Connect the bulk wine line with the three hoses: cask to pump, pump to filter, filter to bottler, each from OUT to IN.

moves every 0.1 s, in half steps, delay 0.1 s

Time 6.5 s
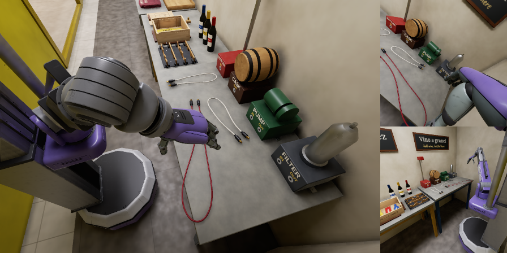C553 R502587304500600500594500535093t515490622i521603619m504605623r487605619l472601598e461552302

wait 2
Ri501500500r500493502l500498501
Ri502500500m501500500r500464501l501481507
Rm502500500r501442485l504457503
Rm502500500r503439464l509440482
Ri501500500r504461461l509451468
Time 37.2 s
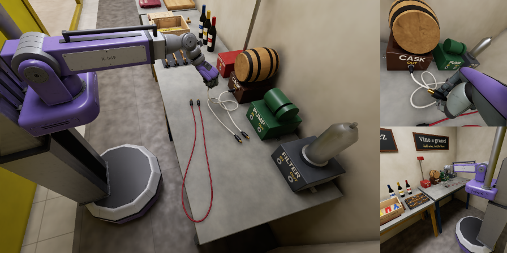C553 R529640418505599509585501447011t514533622i524560622m507560623r492529564l483531557e478588416

R541530419498568500500
R545540411496568500500t504516494i499495499m498489495
R549546407496564502500
R555554413494554502500
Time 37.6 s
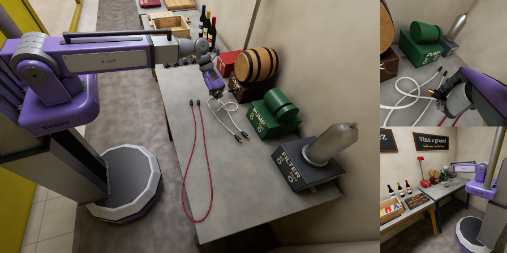C553 R537645404509599506552500415011t515533622i524560622m507559623r492529564l483531557e492593414

R565562427490540500500
R571566445488524500500m500491496
R575566461488512500500
R566556475
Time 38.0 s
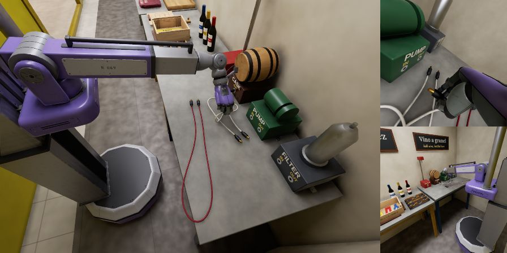C553 R550657389509600498525496403011t516533622i524561623m506558623r492529564l483531557e511604409

R548540483
R528522490
Rt501511496i499496499m500495498
R502502498500500500500
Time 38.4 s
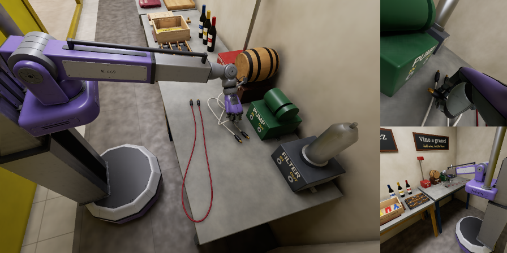C553 R560666385508600495524493403011t516533622i524561623m506558623r492529564l483531557e522612408

R498498500
Rm499494497
hold
hold
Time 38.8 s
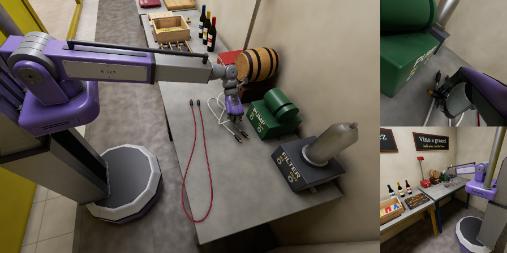C553 R561666385508600495524493403011t517534622i523561623m506559623r492529564l483531557e522613408

hold
R512498502502500490500
R526498506504500482500
R534498508506500476500
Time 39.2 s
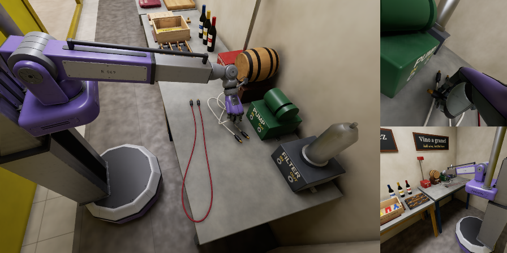C553 R561666385510599495523493403011t517534622i523561623m506558623r492529564l483531557e522613408

R532498508506500476500t499511497
R520498506
hold
R500496500500500498500
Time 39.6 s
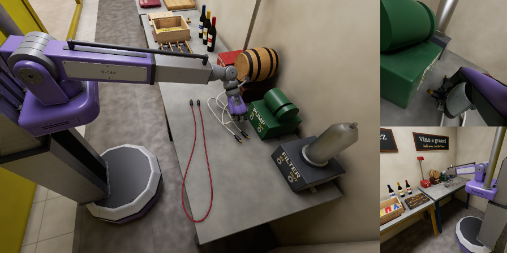C553 R568666387524597499522493403011t516534622i523561623m506559623r492529564l483531557e522614408

hold
R498498498
R504498500
R512498502
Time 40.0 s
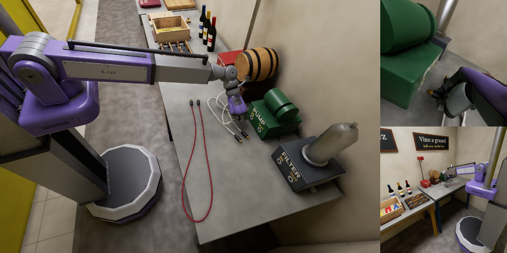C553 R568666387524597499522493403011t516534622i523561623m506559623r492529564l483531557e522614408

R518496504
R518498504
R518498504
R516498504
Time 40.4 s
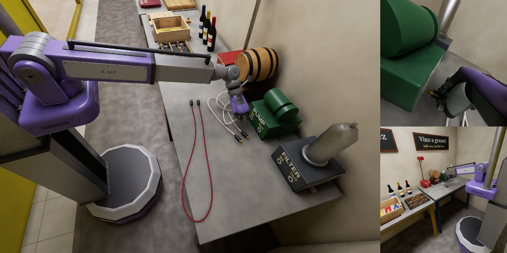C553 R571665388524597499522493403011t515534622i523561623m506559623r492529564l483531557e525614409

R510498502
R504498500
Rt501512496
Rt501514494i499495498m500492497
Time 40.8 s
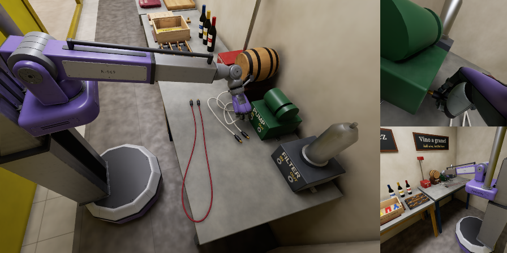C553 R573665388524597498522493403011t514534622i523561623m506559623r492529564l483531557e528614410

Rt502515494i499494498
R500500500i499493498
R492500498m500490496
R482500494
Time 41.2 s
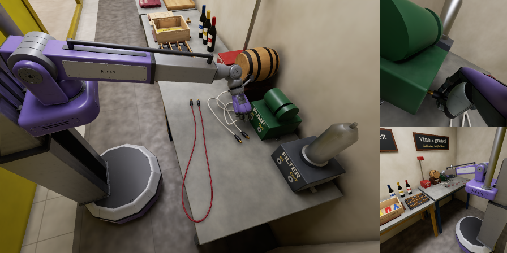C553 R573665388524597499522493403011t514535621i523561622m506560623r492529564l483531557e528614410

R474500492t501511496i499494498m500491496
R474498490t500508497i500495499m500493497
R482498494
Rt500509497
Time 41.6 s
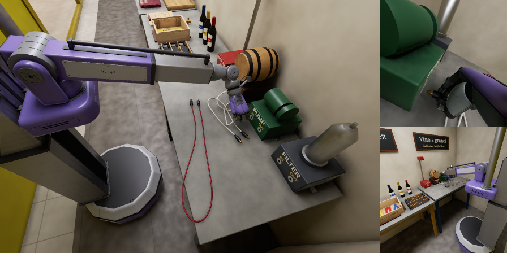C553 R569665387524597499522493403011t515534621i523561622m506560623r492529564l483531557e523614409

Ri499496499
hold
hold
R506494500
R514492502
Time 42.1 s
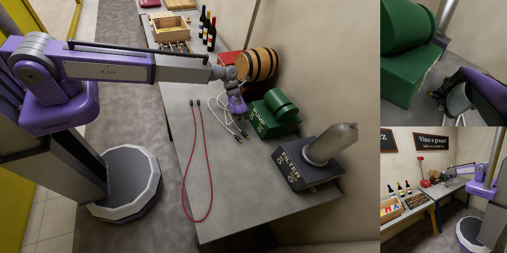C553 R569665387524597499522493403011t515534621i523561622m506560623r492529564l483531557e523614408

R520492504
R518496504
R516496504
R514498504
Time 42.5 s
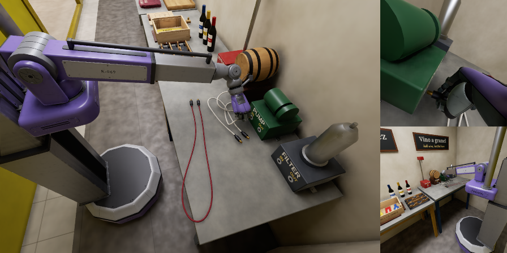C553 R572664388524597499522493403011t515534621i523561622m506560623r492529564l483531557e526613409

hold
hold
Rt501510497m500492497
Rt501509497m500493497
hold
